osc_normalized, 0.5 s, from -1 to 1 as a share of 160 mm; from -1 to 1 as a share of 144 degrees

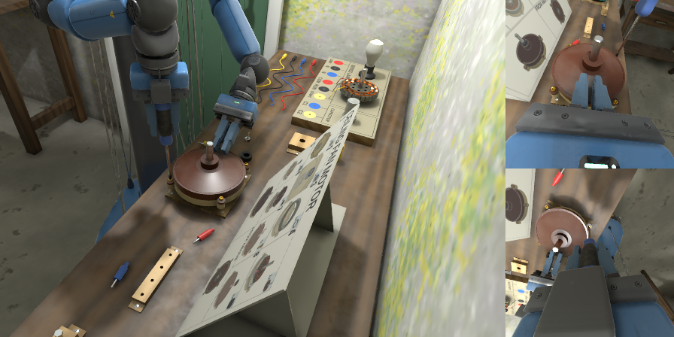R 408 -43 988, 0 0 -100, -18 -98 0, 30. L 371 86 883, 62 -61 -49, -70 -72 0, 13. Base. Camera 997 -141 1395, -68 34 -65, 39 92 8

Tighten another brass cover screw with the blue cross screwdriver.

[-0.009, -0.009, 0.000, -0.002, 0.001, -0.336, 1.00, 0.000, 0.000, 0.000, 0.000, 0.000, 0.000, 0.73, 0.000, 0.000, 0.000]
